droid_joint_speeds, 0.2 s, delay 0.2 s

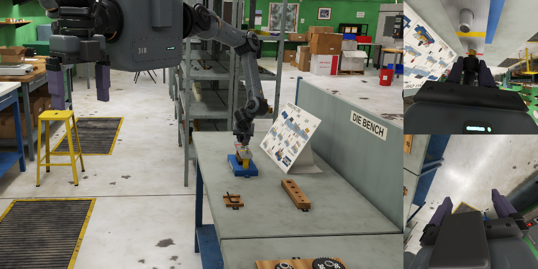R joints 2 127 -6 115 -70 32 118, 353 -497 561, 0 0 -100, 0 -100 0, 94. L joints 20 77 -86 98 -69 -51 -117, 64 618 154, -35 63 -69, -88 -48 1, 36. Torso joints 708. Base. Camera 1008 -969 730, -58 76 -29, 79 61 3

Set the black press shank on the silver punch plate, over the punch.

[0.00, 0.00, 0.00, 0.00, 0.00, 0.00, 0.00, 0.00, -0.03, -0.09, -0.02, -0.13, 0.11, 0.00, -0.07, 1.00, 0.000, 0.000, 0.000, 0.00]
